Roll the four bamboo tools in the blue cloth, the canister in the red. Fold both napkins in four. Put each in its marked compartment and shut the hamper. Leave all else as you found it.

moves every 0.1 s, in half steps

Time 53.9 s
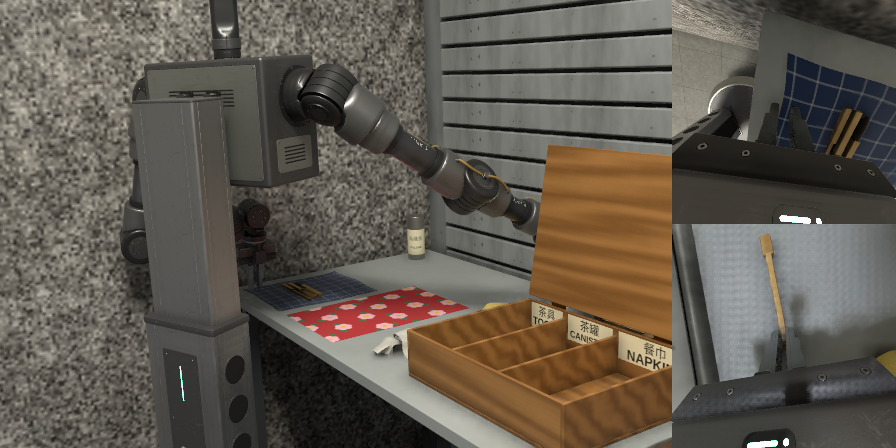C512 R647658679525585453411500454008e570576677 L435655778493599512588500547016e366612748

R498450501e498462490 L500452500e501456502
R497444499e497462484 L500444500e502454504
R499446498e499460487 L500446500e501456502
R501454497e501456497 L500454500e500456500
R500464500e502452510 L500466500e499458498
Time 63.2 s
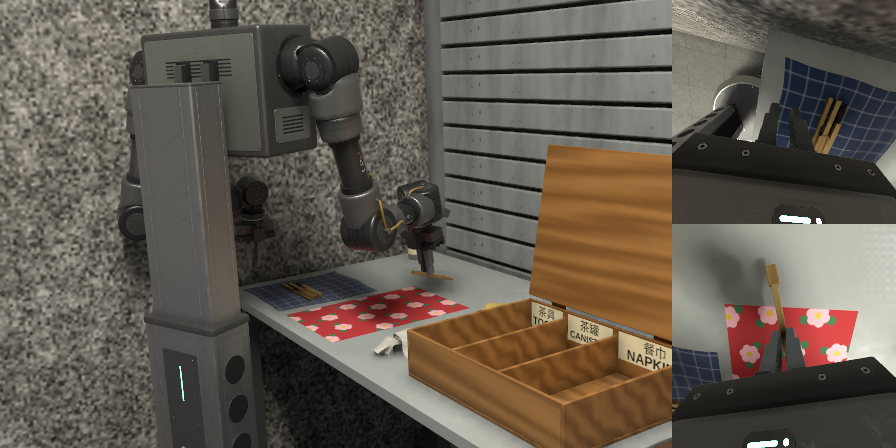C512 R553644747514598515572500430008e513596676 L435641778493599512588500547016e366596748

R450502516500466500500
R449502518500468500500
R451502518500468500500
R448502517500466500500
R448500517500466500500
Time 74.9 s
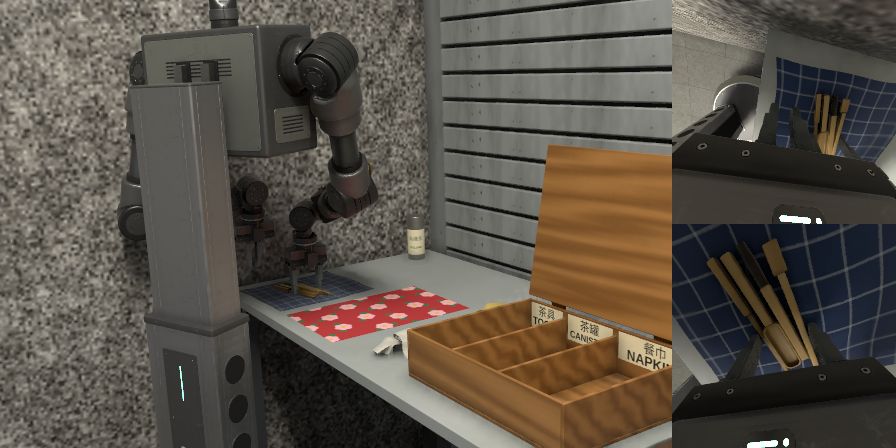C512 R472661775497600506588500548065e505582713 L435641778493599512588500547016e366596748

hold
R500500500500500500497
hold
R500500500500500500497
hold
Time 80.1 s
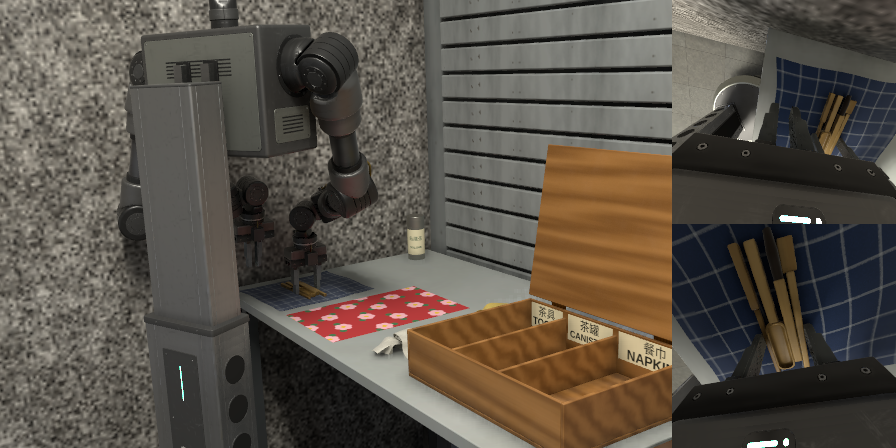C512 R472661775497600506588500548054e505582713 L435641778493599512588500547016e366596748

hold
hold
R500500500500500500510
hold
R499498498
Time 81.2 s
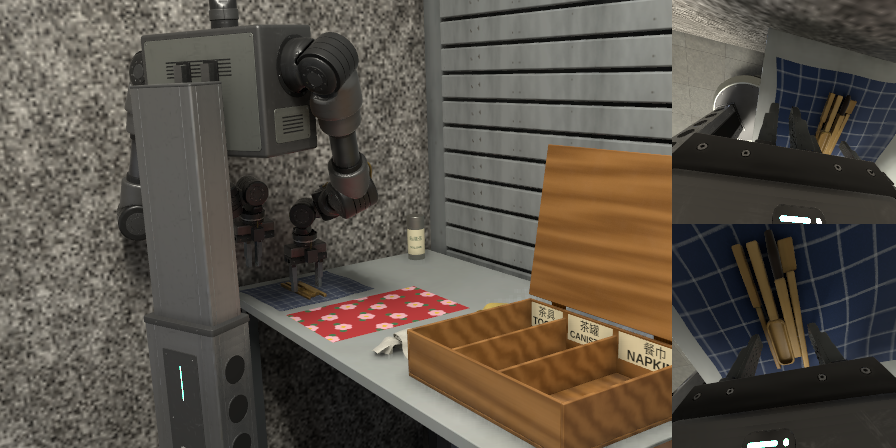C512 R472658775497600506588500548064e505582713 L435641778493599512588500547016e366596748

R503466497
R502478499
R500492500
hold
hold
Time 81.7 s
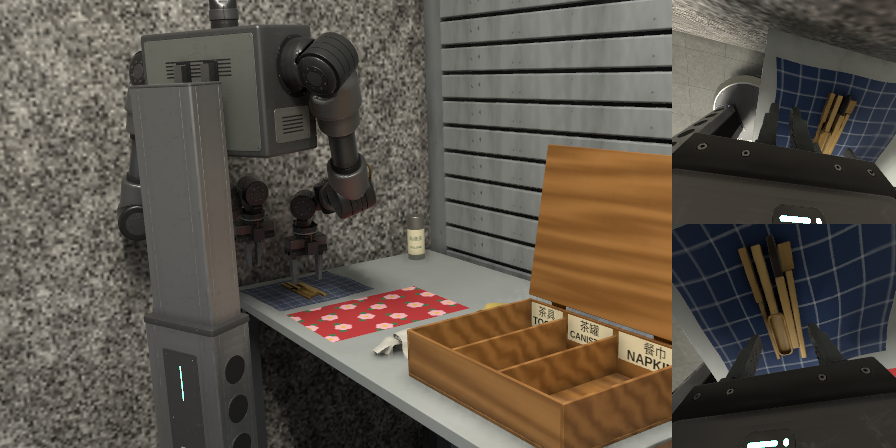C512 R472653774497600506588500548064e505582713 L435641778493599512588500547016e366596748

R491500491501500502468 L501506502497500499516
R484498479e501508488 L502514504495500498500
R476498467503500501500e499512478 L501524506494500496500
R470498461503500501500e498514475 L501530508493500494500
R467500456503500501500e498516475 L501532508491500495500
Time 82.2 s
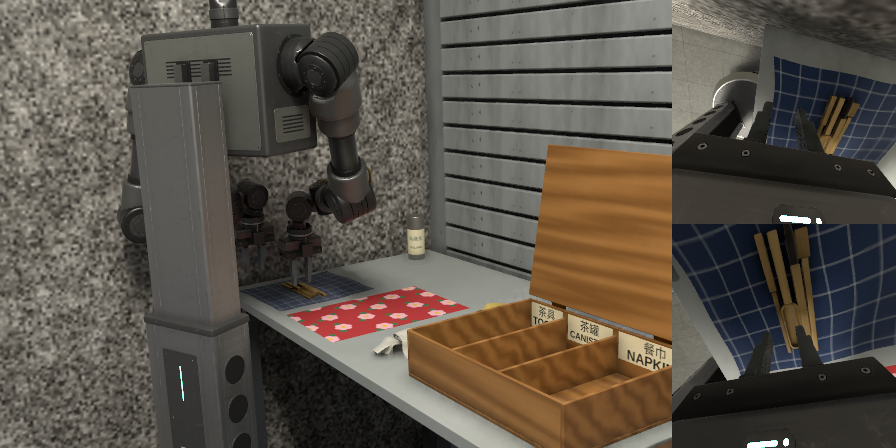C512 R469653769496600508588500548032e504585709 L436644779495600508588500548032e369597741

R467500456503500501500e495518474 L501532508491500495500
R468500457503500503500e495516474 L500532509491500495500
R466502458e492516473 L500532509494500496500
R466510463501500502500e491516471 L500532504497500497500
R466520467501500502500e490516467 L501532502497500499500
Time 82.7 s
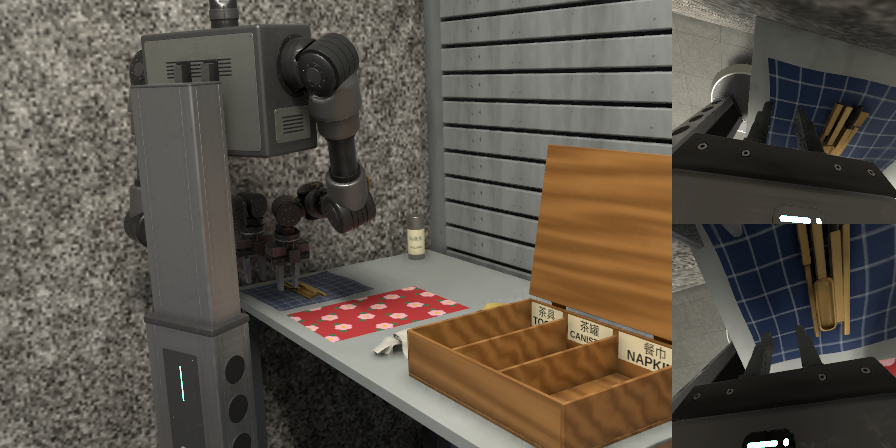C512 R459653757494599510588500547032e503589701 L436654781500600501588500547032e377599731

R470526476 L499530503
R475528483 L501526502
R483524490 L501520502
R489518494 L500514500
hold
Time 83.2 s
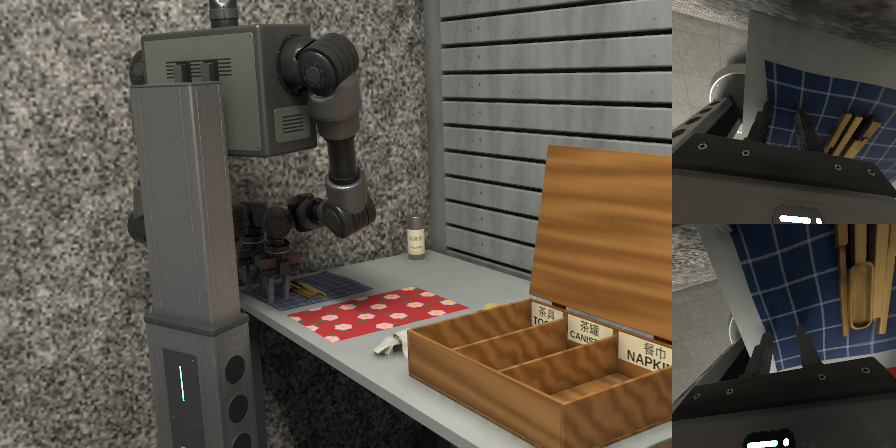C512 R453660753494599511588500547032e503591698 L436660781500600500588500548032e380599729

hold
R500500500
hold
hold
R500502500 L500504500
R498508501 L500510500
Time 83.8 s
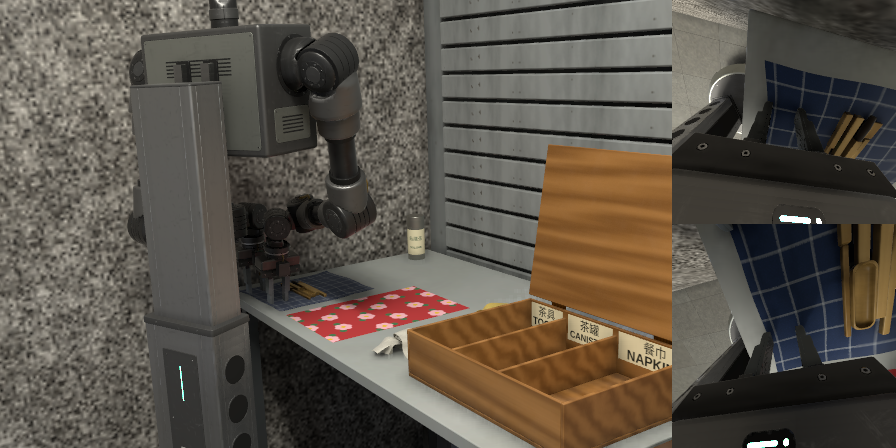C512 R453660753494599511588500547032e503591698 L436660781500600500588500547032e380599728

R500512500 L502512499
R500508500 L502508499
R500506500 L500508500
hold
hold
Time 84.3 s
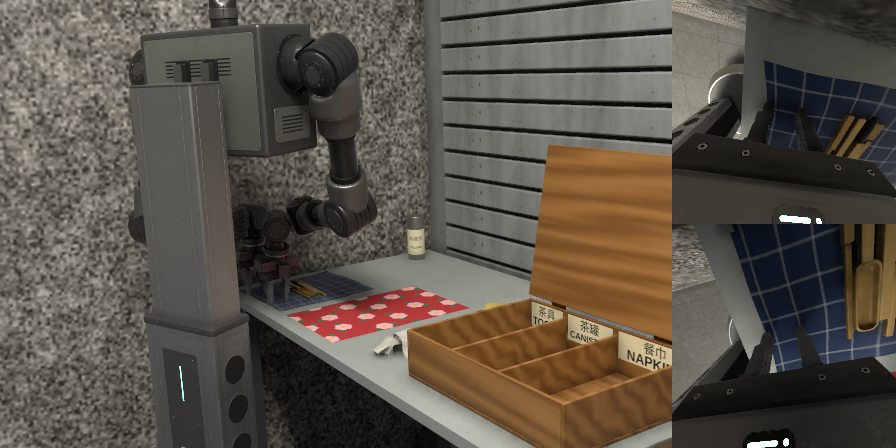C512 R453661753494599511588500547032e503590699 L436662781500600500588500547032e381599728

L498506501
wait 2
R500506500500500500492 L500506500500500500492
R503504501 L501506502
R505504502 L503506503
R505504502500500500492 L503506503500500500492
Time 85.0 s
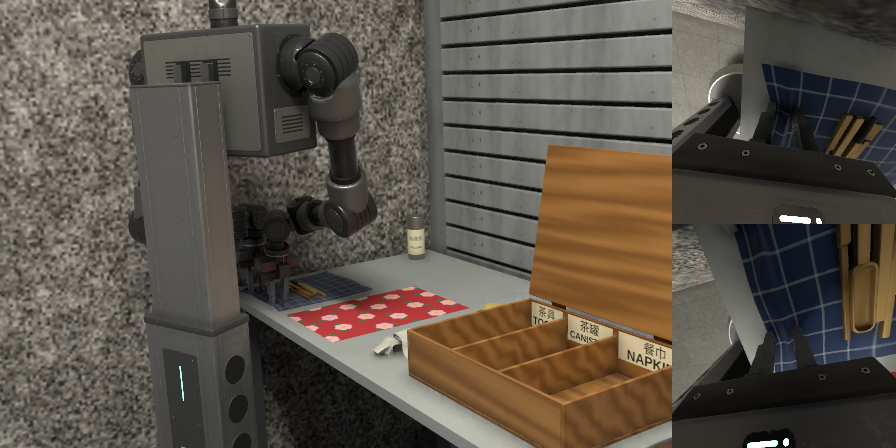C512 R453661753494599511588500547018e503590699 L436662781500600500588500547018e381599728

R505504502 L506506504
R505504502500500500493 L506504504500500500493
R507504501
R507504501500500500496 L503504503500500500497
R505504502 L506504504
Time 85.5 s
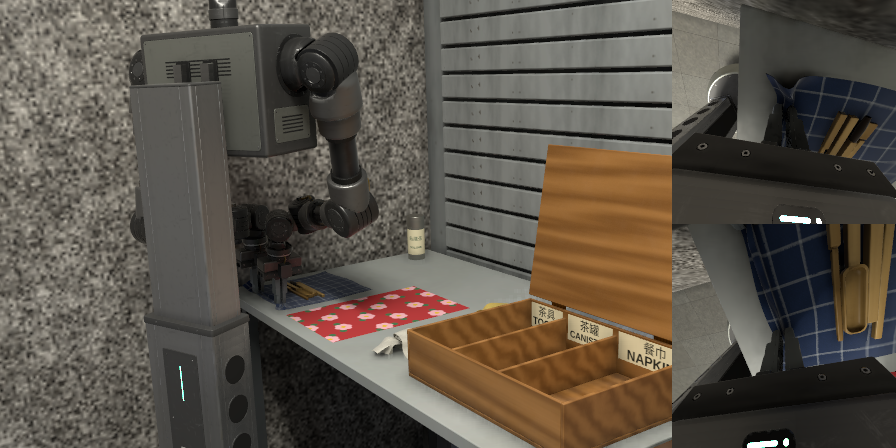C512 R454661754494599511588500547005e504590699 L437662782500600500588500547007e381599729

R505506502500498500497 L506506504
R507504501
R507504501 L503504503500500500497
R505504502
R505504502499500498497 L503506503
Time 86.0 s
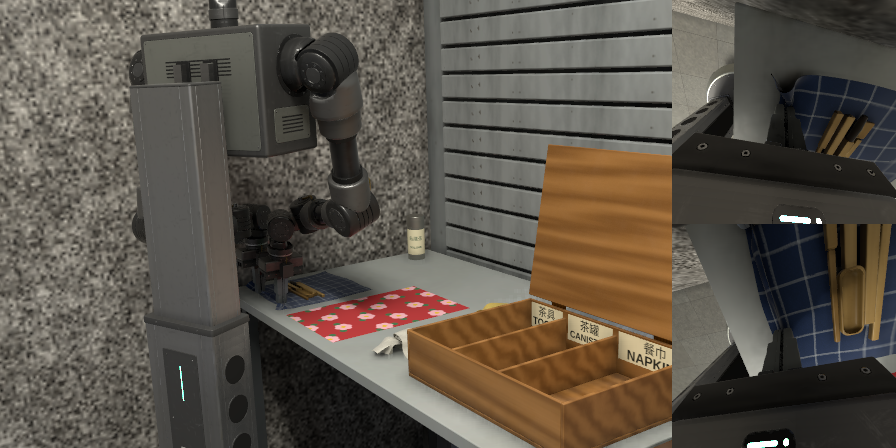C512 R455661754494599511588500548002e505590699 L438662782500600500588500548002e382599730

L501504502500500500497
hold
hold
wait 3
R502496499 L503496501
R503486501 L506486504
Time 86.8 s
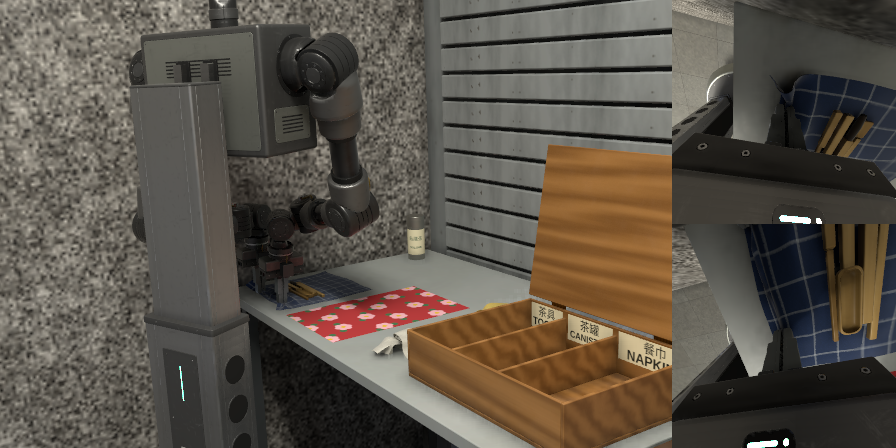C512 R455661754494599511588500548002e505590699 L439661782500600500588500547002e383599730

R505472502 L510474507
R508464503499500503500 L512466508
R514464507497500503500 L517466510499500503500
R520470511497500503500e497492519 L521468513498500505500
R520476511497500503500e510486526 L521476513496500506500
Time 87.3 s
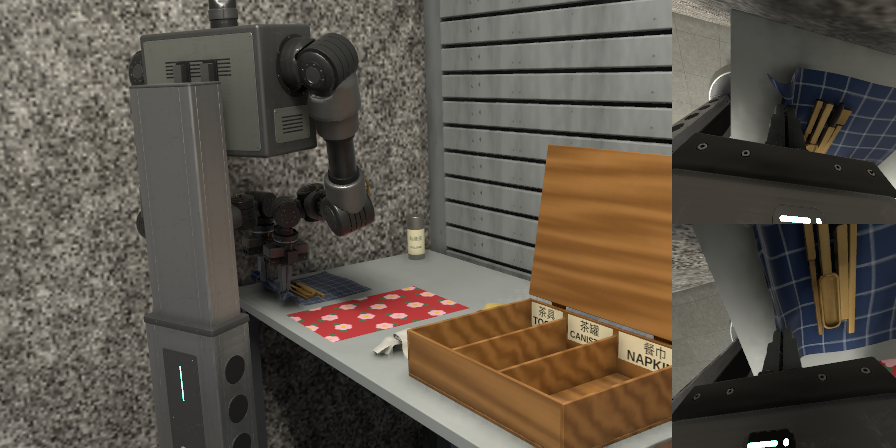C512 R458653756492599510588502548002e502590700 L442653785498600500588502547002e383599737

R513476518498498505500e542470549 L518480512495500504500
R515480513498498505500e579440579 L520482511497500503500
R527486507494500505500e587436573 L523484512498500505500
R536490508492500508500e567450547 L529486516497500508500
R535488515493498510500e548464529 L531486517495500509500
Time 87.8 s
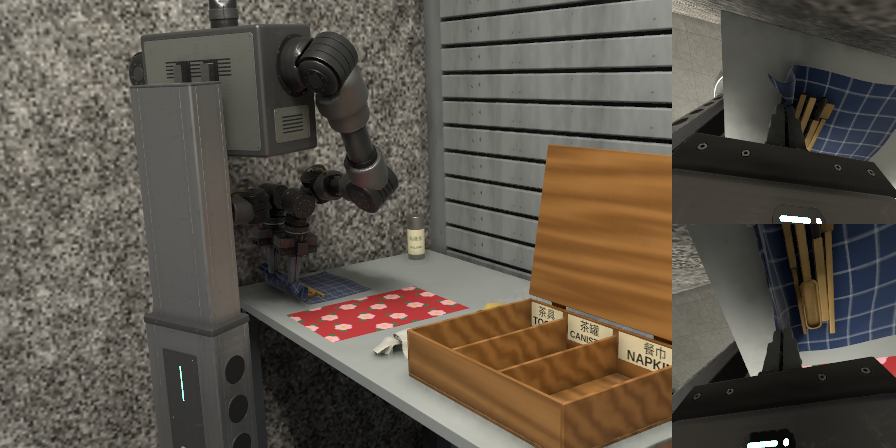C512 R465648760487599507587509548002e518579714 L449649788492600496588509547002e390599745

R533488516495498509500e543468522 L533488516495500509500
R533492516495498509500e539468520 L534492518495500509500
R534498518495498509500e539468518 L532498518495500509500
R535504519495500509500e533470516 L532504518494500507500
R534510518495500509500e526480508 L534508518496500506500
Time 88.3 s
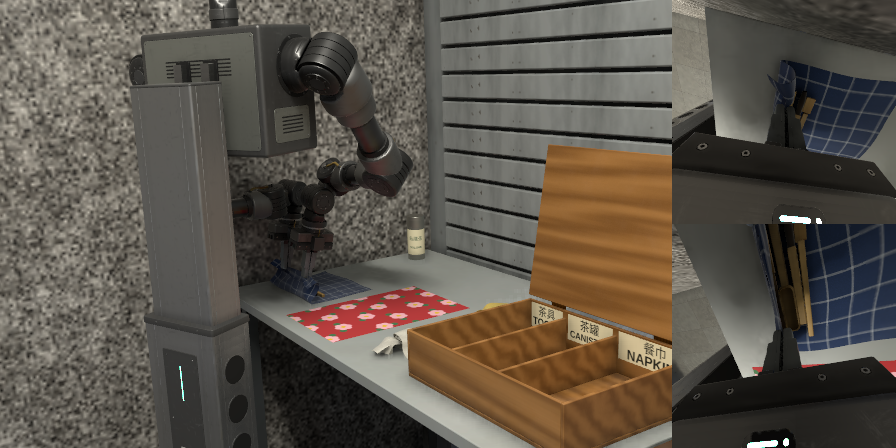C512 R473647764479598502586517549002e528570719 L457648793485598491587517547002e401597753

R531512517497498508500 L531512517497500508500
R529516516497498508500 L531514515497500508500
R525518513496500506500 L525518513497500508500
R520520511496500506500 L520518511496500506500
R514516507498500505500 L515516509497500503500
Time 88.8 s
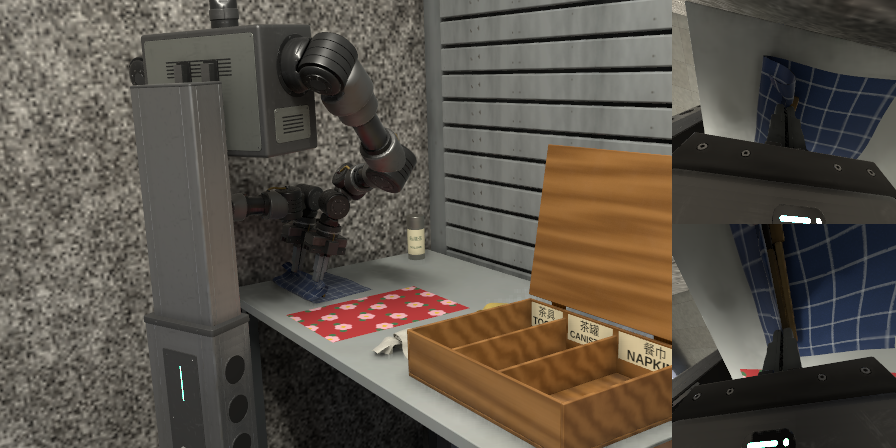C512 R480652768473596499584524549002e530568720 L464652796478597488585525546002e412594758

R509510505 L510512507499500503500
R504506500499500503500
hold
hold
R500500500
hold
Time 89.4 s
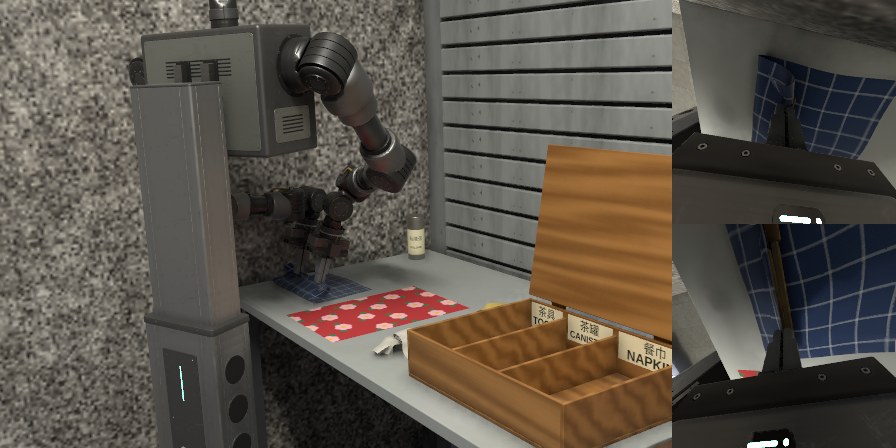C512 R481653768471596498583526549002e530568720 L465653797478597488585525546002e415593759

R503502501 L503504501499500503500
R508508503497498503500 L506510504498500505500
R511514506496498506500 L511514506496500506500
R512516508497500508500 L512514508496500506500
R514516507496500506500 L513514510496500506500
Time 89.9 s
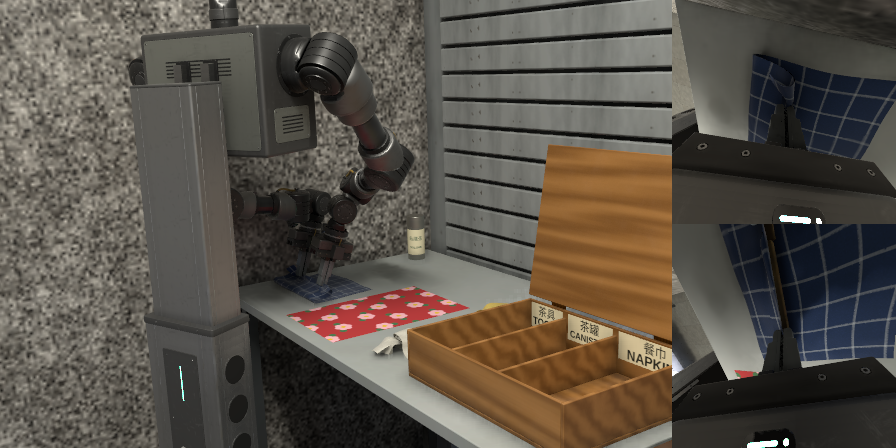C512 R483655769468595496582530549002e529568721 L467656798474595485584530545002e419591762

R514514507496498506500 L514514507497500508500
R511510504496498506500 L511510504
R505506502 L506506504499500503500
R503502501500500500500 L501502502
hold
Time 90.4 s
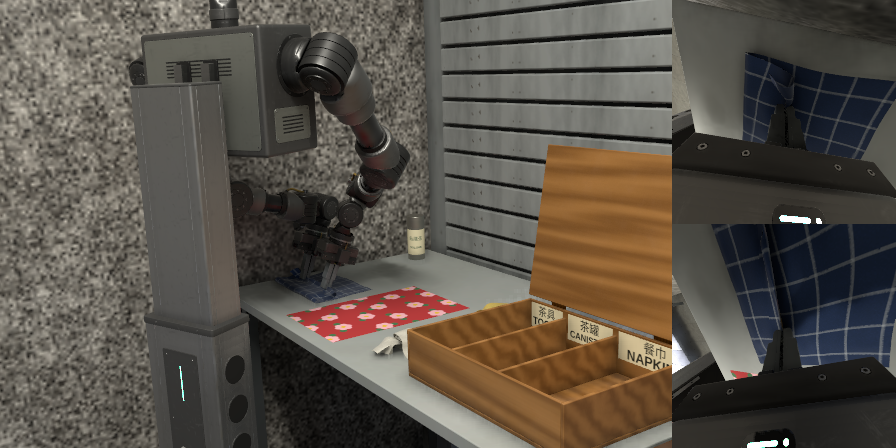C512 R485658771464593494580534549002e526567723 L469658799470594483583534545002e425588764

hold
R499500498
R503498501500500500528 L503498501500500500528
R508496503 L509496505
R514494507 L514494507
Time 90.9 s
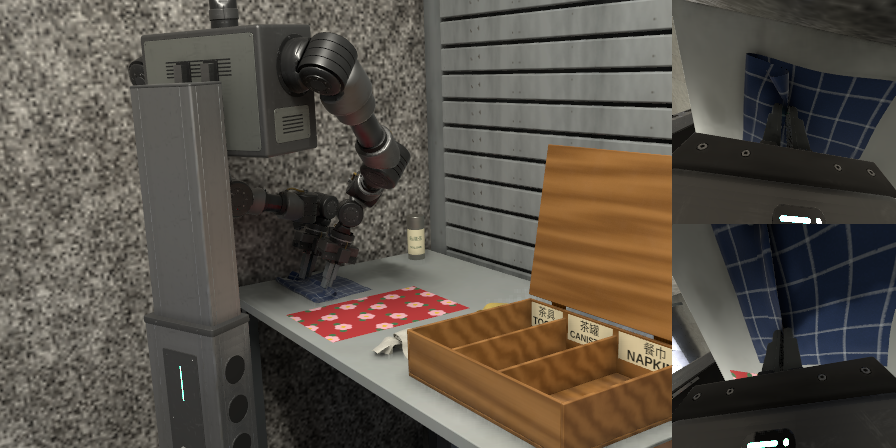C512 R485657771465593494580534549008e527566723 L470658800470594484583534545016e425588764

R515494509 L516494506
R515494509 L514494507
R512492508 L512492508
R509492505 L510492507
R505494502
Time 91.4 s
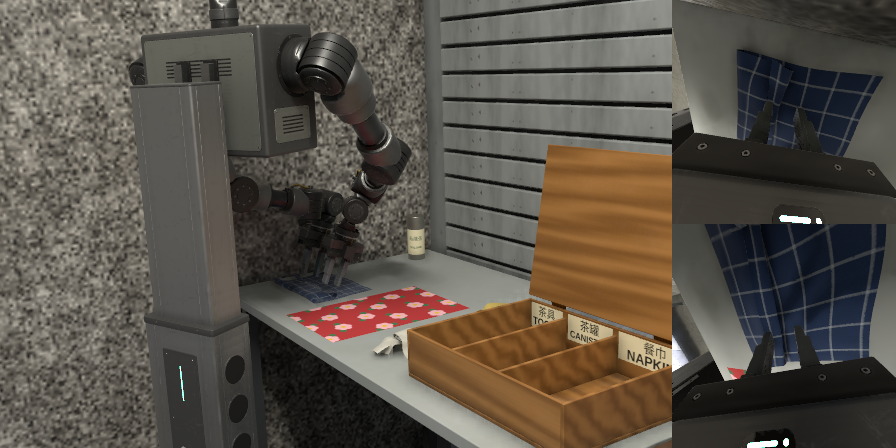C512 R489656773464593494580534549030e528564725 L473656801470594484583534545030e429586766

hold
L500498500
hold
hold
R503496501503500497500 L504494500503500497500
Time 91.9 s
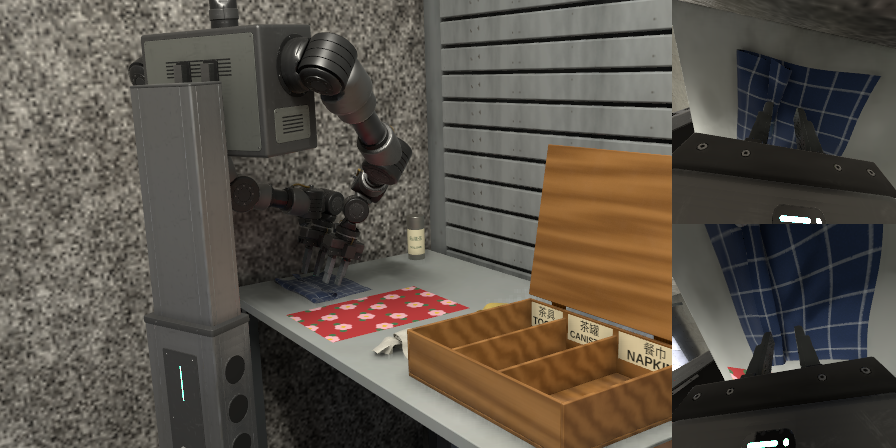C512 R489655773464593494580534549030e528564725 L473656802470594484583534545030e429586766

R507490501506502495500 L509488500504500494500
R512482501509502491500 L513484499506500489500
R515478500511502491500 L515480500507500486500
R516476502512502488500 L516478502509500485500
R516478502512504488500 L514478502509500485500
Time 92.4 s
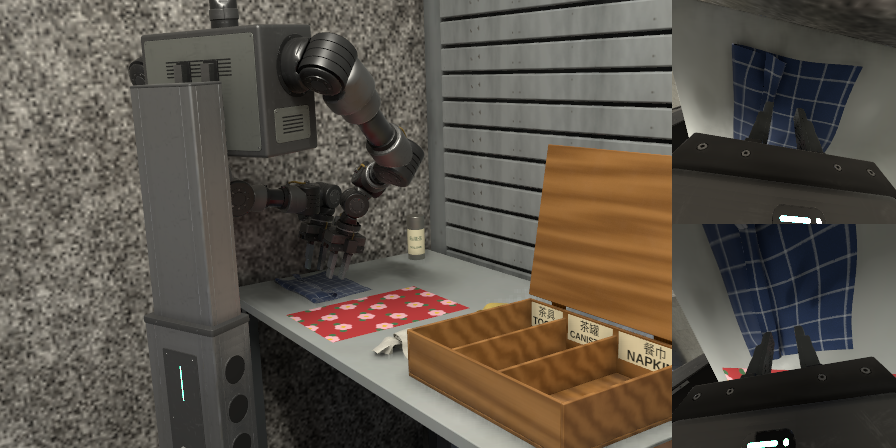C512 R492652773471596501583525550030e535565719 L476652802478597488585525546030e425588764

R513480505511504486500 L513480505509500485500
R513482505509502485500 L513482505507500486500
R512484508509502485500 L513484505507500486500
R512484508509504485500 L512484508508500483500
R511484506508504488500 L510486507507500486500
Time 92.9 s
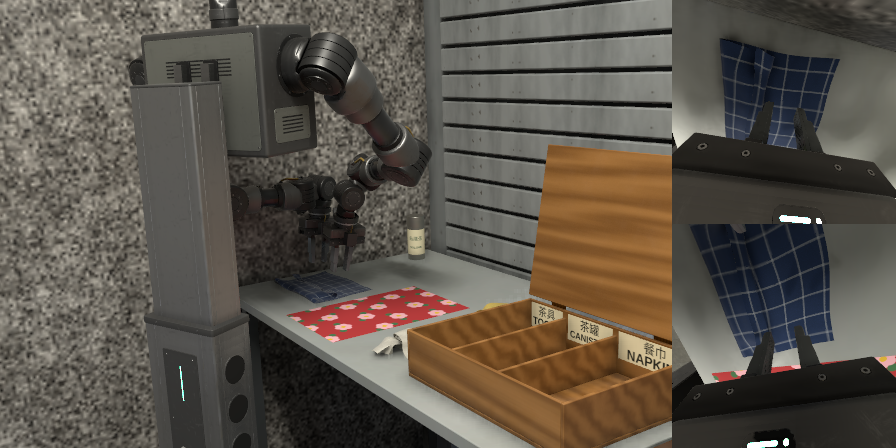C512 R496647774483598511587510549030e539565717 L480647803491600495587510547030e421591760

R510486507506502489500 L509488505506500489500
R506490504505500491500 L509490505505500491500
R503494503503500492500 L505494502504500494500
L503496501
hold
